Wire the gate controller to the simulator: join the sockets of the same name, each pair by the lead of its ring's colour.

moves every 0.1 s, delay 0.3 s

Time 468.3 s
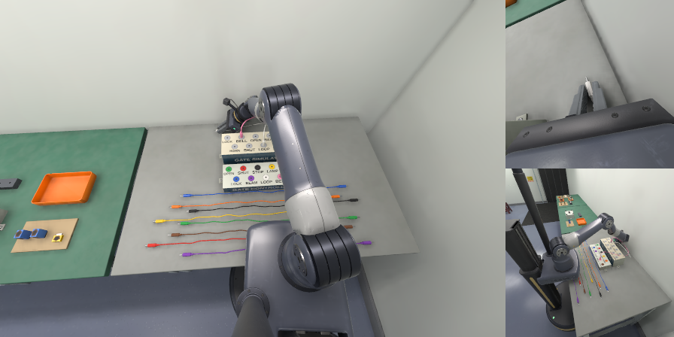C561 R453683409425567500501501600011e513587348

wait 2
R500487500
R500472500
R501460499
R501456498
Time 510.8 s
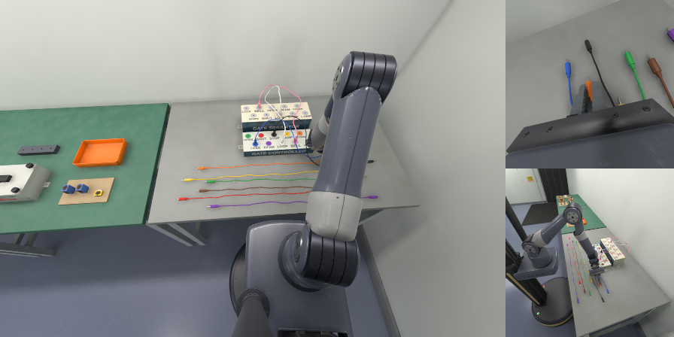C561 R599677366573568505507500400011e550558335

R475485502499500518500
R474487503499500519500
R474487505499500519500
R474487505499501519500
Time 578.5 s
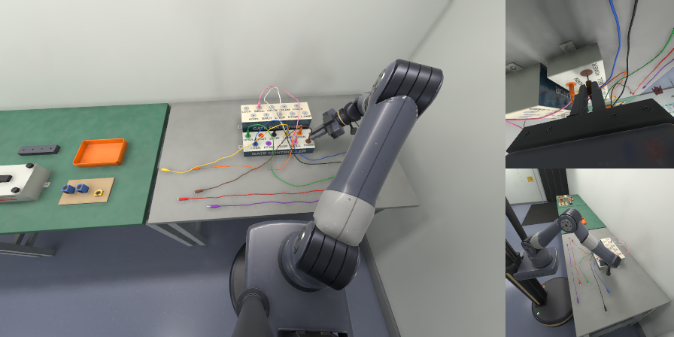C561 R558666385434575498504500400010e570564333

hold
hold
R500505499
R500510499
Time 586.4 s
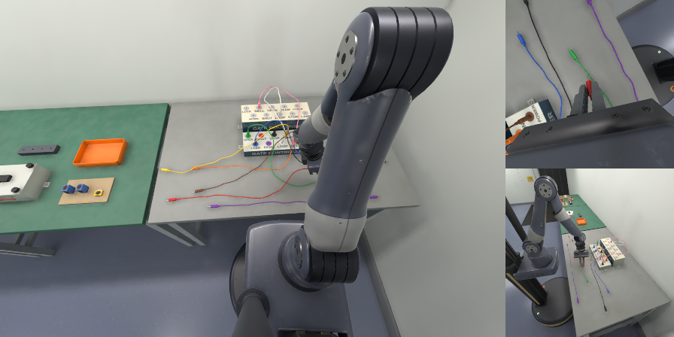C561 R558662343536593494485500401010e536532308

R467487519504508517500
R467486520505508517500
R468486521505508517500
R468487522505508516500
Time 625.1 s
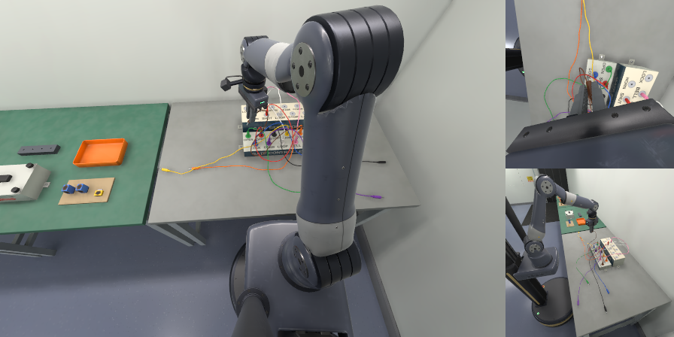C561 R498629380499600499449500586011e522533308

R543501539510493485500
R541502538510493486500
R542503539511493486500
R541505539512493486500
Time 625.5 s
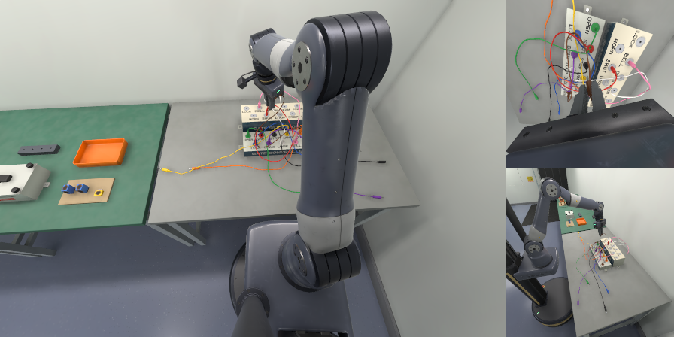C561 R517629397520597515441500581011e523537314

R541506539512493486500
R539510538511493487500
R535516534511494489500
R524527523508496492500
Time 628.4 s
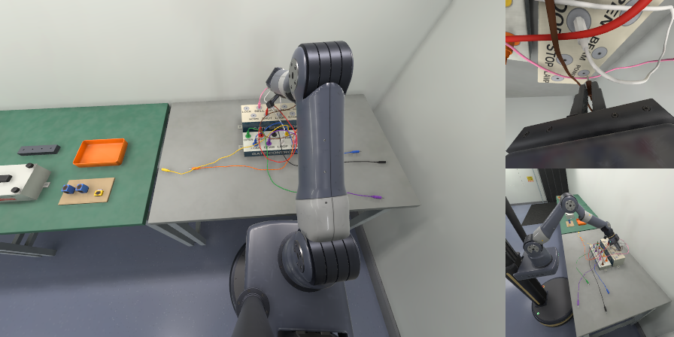C561 R544651427546575547428500570011e525555334

R516501500
R520499500
R520499500
R516498500
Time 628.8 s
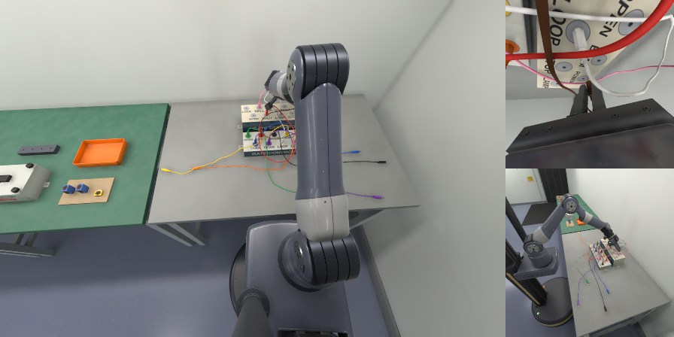C561 R545654428546575547428500570011e527556334

R509498499
R497498499
R488498498
R488498498
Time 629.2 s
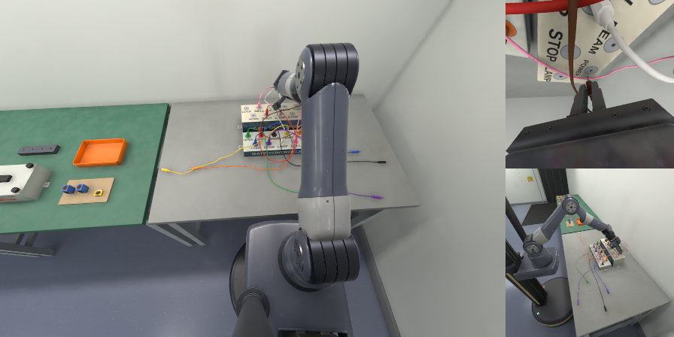C561 R552654428546575547428500570011e530555335

R493498498
R496498499
R497498499
hold
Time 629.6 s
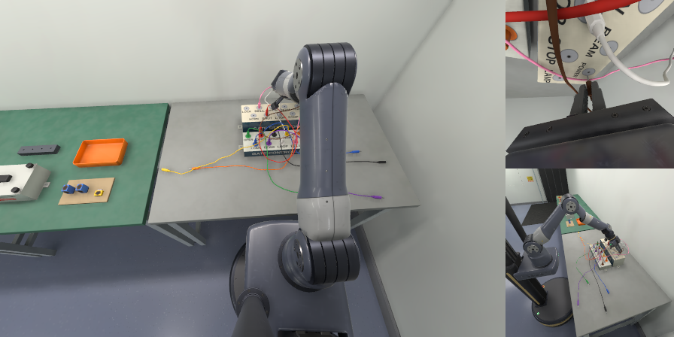C561 R549653428546575547428500570011e528555334

hold
hold
R500502499
R499505499
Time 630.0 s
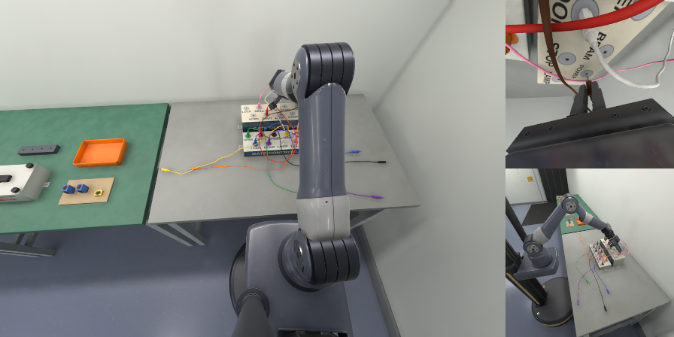C561 R548653428546575547428500570011e527555334

R499505499
R500504499
R500504499
hold
R500504499
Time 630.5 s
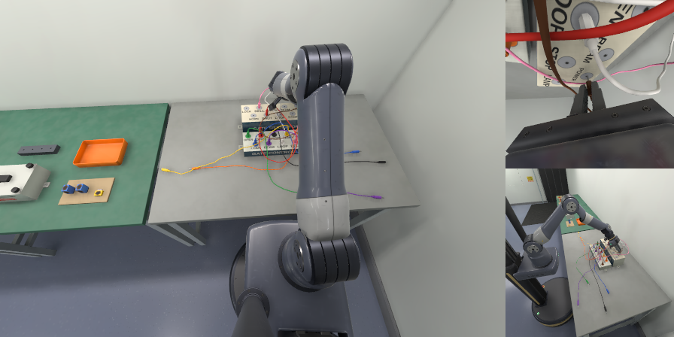C561 R547654428546575548428500570011e527556335

hold
hold
R500505499
R500506499
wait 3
R500501499
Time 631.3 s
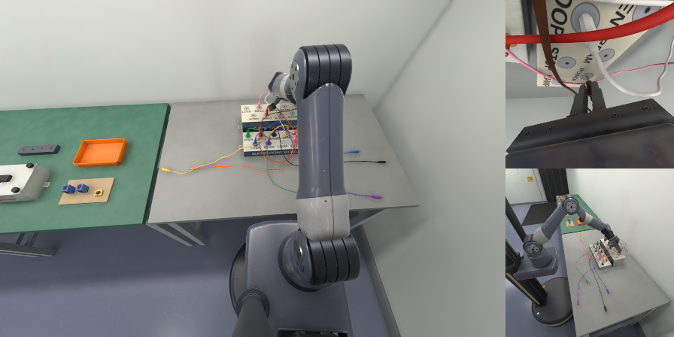C561 R547655428547574548428500570011e527556335

R500497499
R501497499
R503500500
R504504500
R502505499
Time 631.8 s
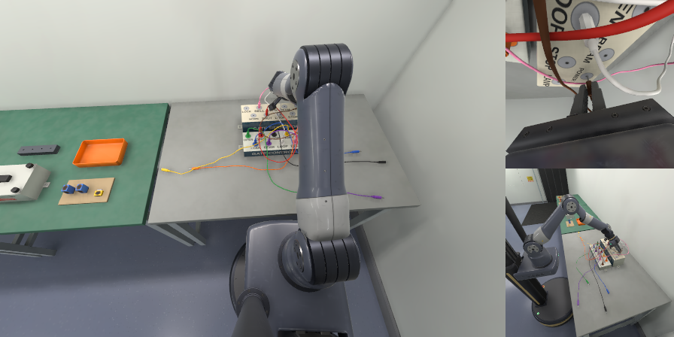C561 R547654428546575547428500570011e527556335

R501506499
hold
hold
R502498499
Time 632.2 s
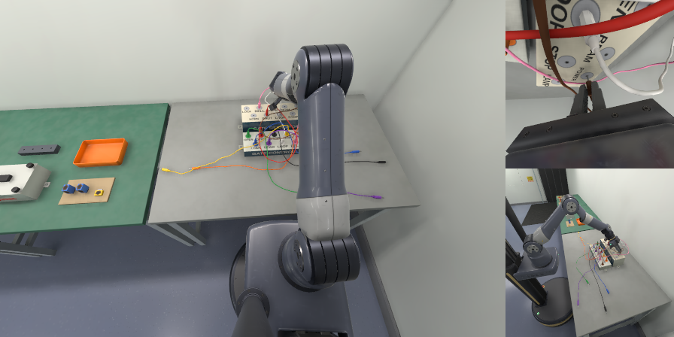C561 R548655428546575548428500570011e528556335

R501494499
hold
R500496499
R500502498
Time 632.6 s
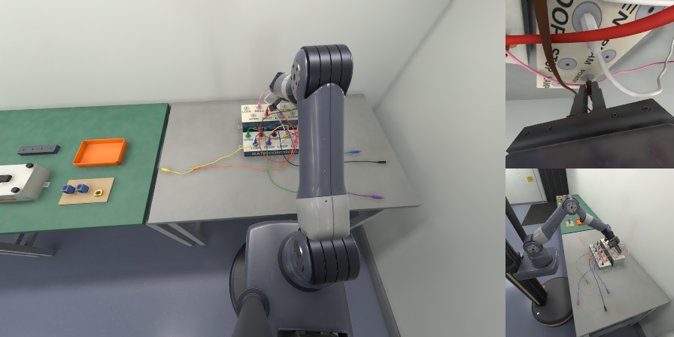C561 R548655428545576547428500569011e528556335

R500506499
R500504499
hold
hold
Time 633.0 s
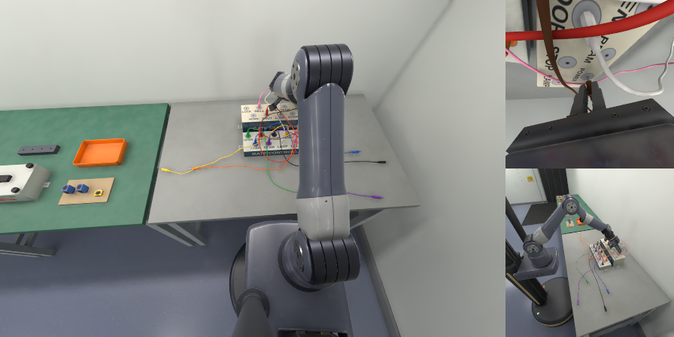C561 R548655428546575548428500570011e527556335

hold
R500507499
R500512499
R501514499
R501515499
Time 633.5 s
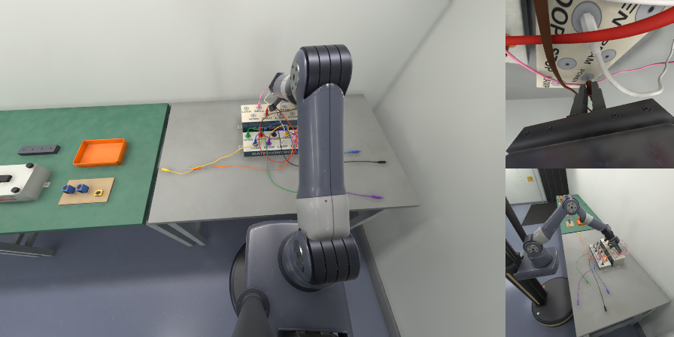C561 R548656428546575548428500570011e527557336

R501515499
hold
R501508499
R501505499
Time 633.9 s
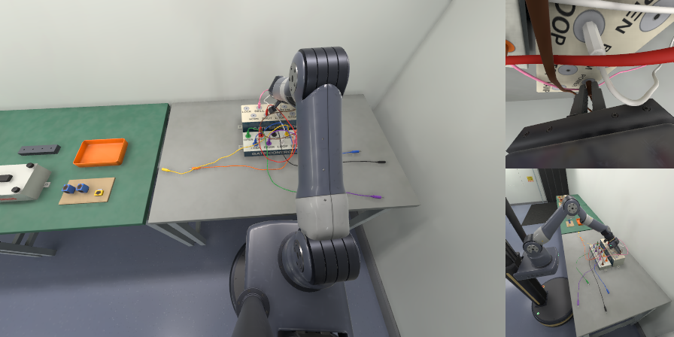C561 R548658428547574549428500570011e527558337

R501502499
R501499499
hold
hold
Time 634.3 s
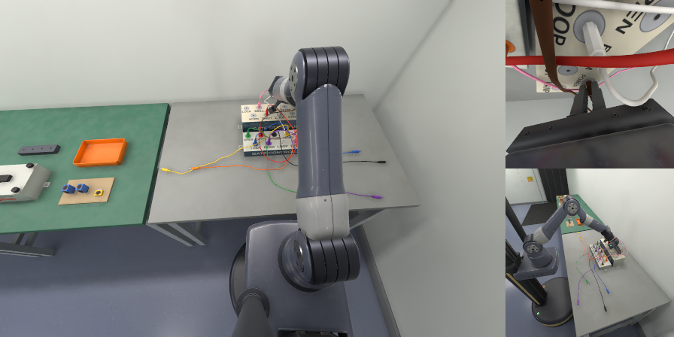C561 R548658428547574548428500570011e527558337

hold
R500498499500500500512
hold
hold
hold
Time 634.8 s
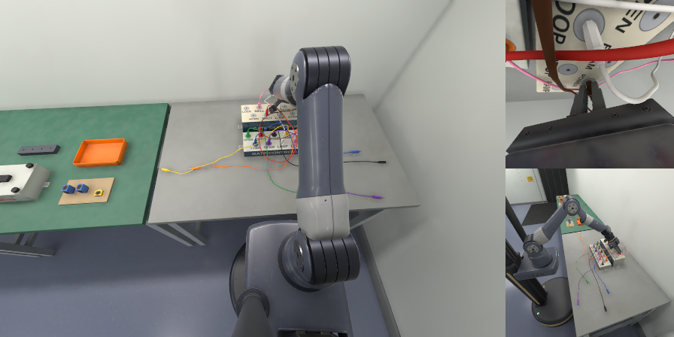C561 R548658428546575548428500570011e527558336

R500497499
R498486497
R495474493
R487467487498502502500
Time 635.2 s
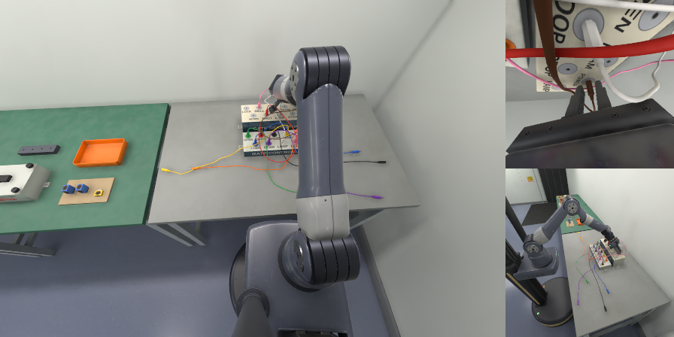C561 R548658428546575548428500570023e527557336

R478467483495504504500
R466477477493507508500
R457488473491510511500
R453494471490510512500
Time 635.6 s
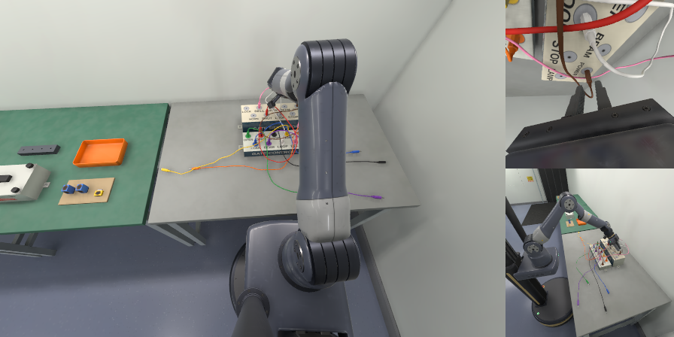C561 R543646424545577545429500571023e525549329

R452495471490510513500
R453497471490511514500
R453498472491511514500
R452499472492511514500
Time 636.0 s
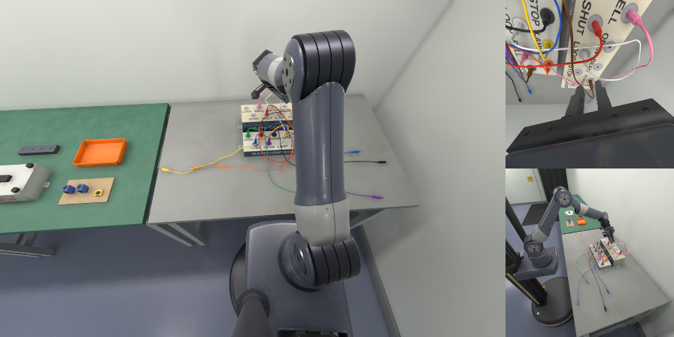C561 R525641413537588528440500580023e519546324

R452499472492511515500
R452500472493511515500
R451501472493511515500
R451501472494511516500
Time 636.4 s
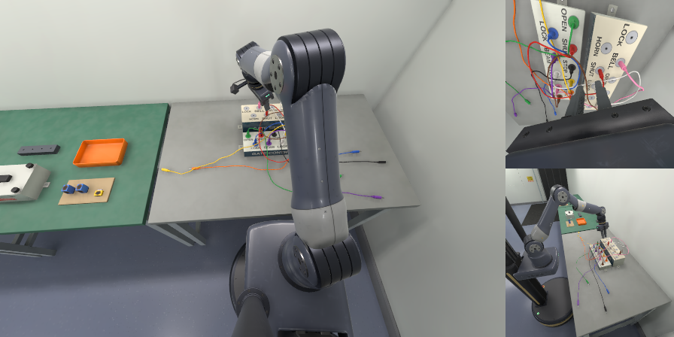C561 R504640401522597512454500589023e515545322

R451500473495511516500
R451499474496511516500
R452500474496511516500
R452499474496511516500
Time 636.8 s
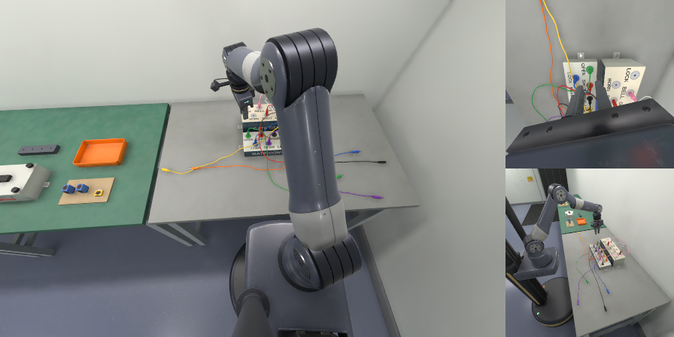C561 R482640389500600500469500595023e511543318

R452499475497510516500
R451501475498511517500
R452503476499511517500
R452507476500511517500
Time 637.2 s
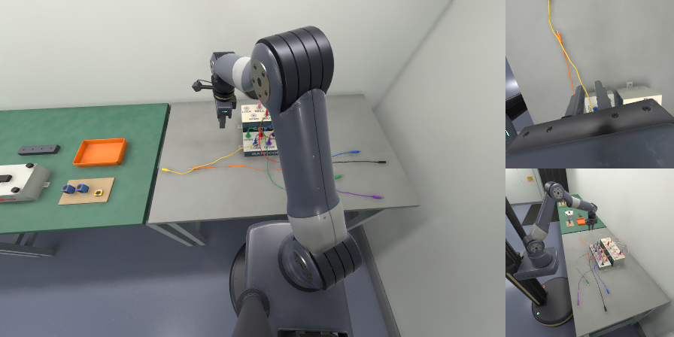C561 R460640378477597496485500599023e508541314

R452513476500510516500
R454520477500510516500
R456525479501510516500
R463527483502509513500
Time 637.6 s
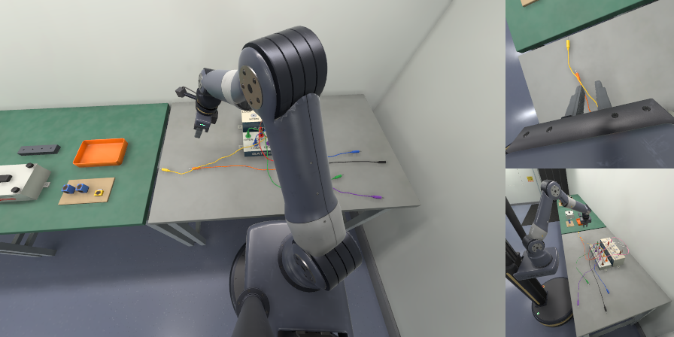C561 R438642367454589501501500600023e503540310

R469527485502507511503
R474526487502506509500
R479523489502506508500
R481521491502505507500
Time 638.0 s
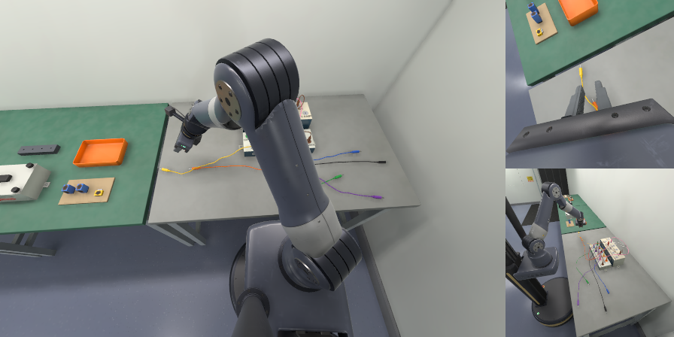C561 R420653359437577509515500599023e493546310

R483521493501504506500
R487519495501503504500
R491518497501502503500
R495514499
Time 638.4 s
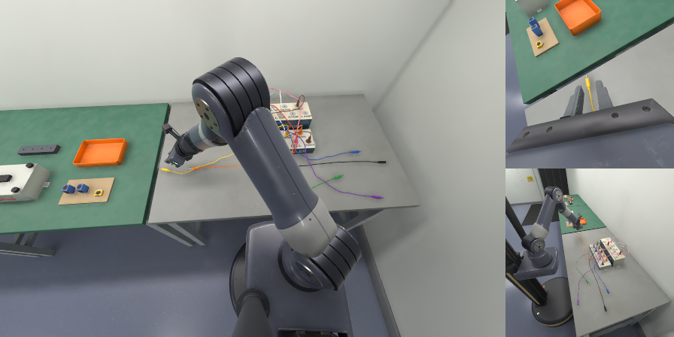C561 R410664354430569516522500598026e485553312

R498510500
R499506500
R500503500
hold
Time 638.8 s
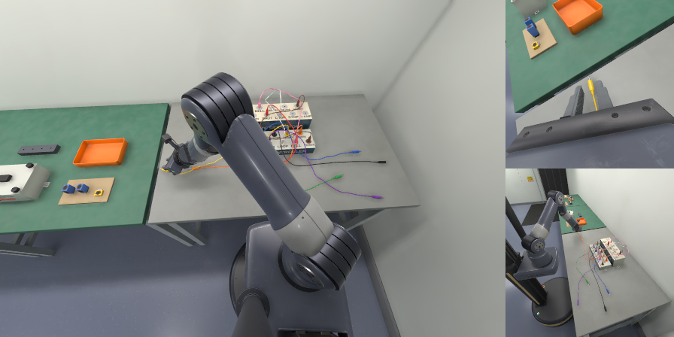C561 R407671353428567518524500597026e481559313

hold
hold
R495507500500500500494
R489515500
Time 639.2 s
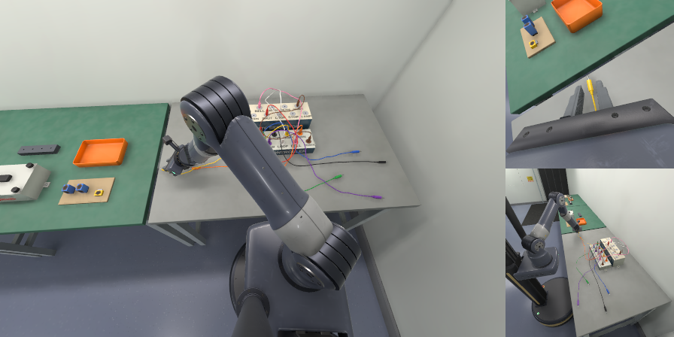C561 R407673353428567518524500597026e480560314

R488519500
R491517500
R495514500
R498510500
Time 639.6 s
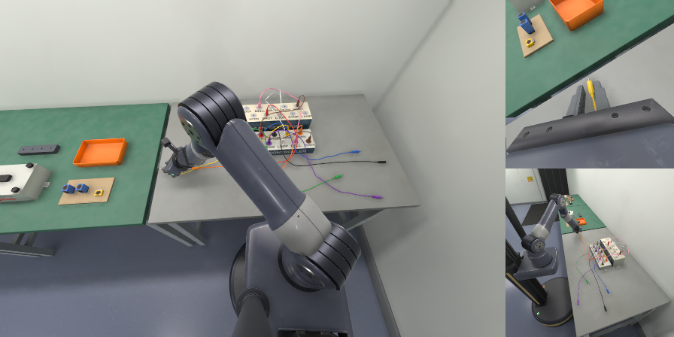C561 R403677353428567518524500597020e478563314

R500505500
hold
R500501500500499500480
hold
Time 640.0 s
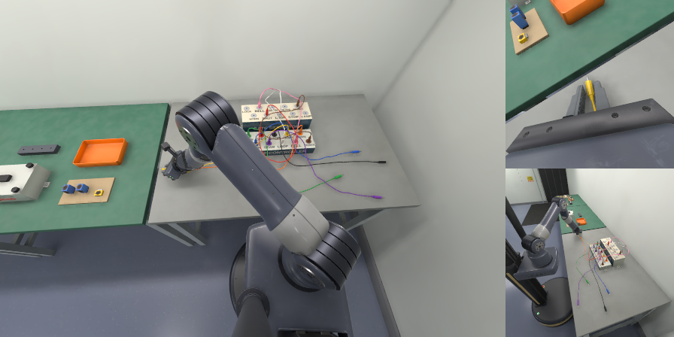C561 R401683354428567518524500597020e474569316

hold
hold
hold
hold
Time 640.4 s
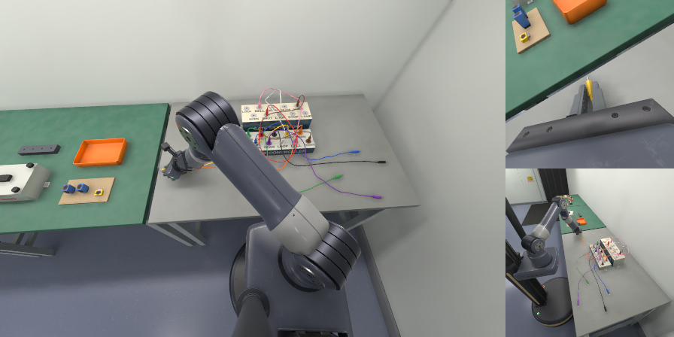C561 R401683353428567517523500597011e474569316

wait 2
R501497501
R501491501
R503475501500501499500
R507462501
R514458504499500497500
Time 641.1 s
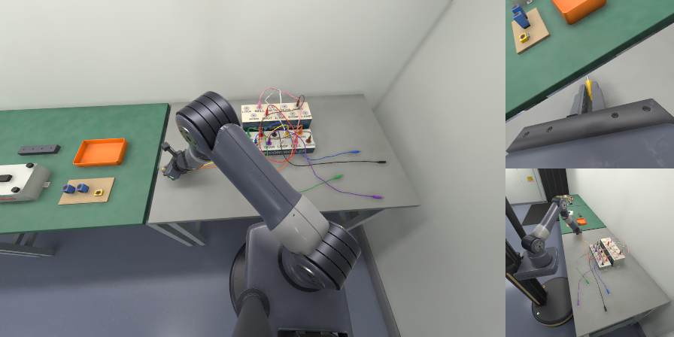C561 R401682354428567517523500597011e475568316

R519462507498499494500
R523464509498499493500
R526464509499500493500
R527465508498500493500
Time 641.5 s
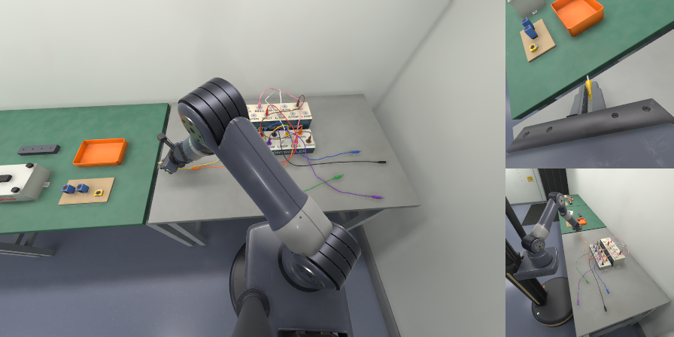C561 R405667355430570517524500597011e483555312

R527466509498500492500
R530464512498499491500
R535462513498499490500
R542464516497500488500
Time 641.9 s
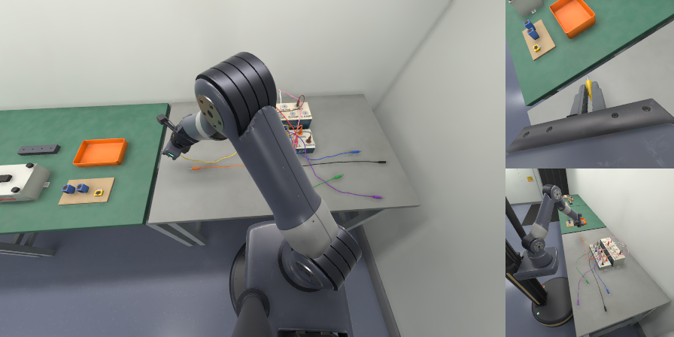C561 R415651359438577515523500597011e494544307

R545469517497500487500
R548477518497500486500
R551482519497499485500
R553489520497499485500
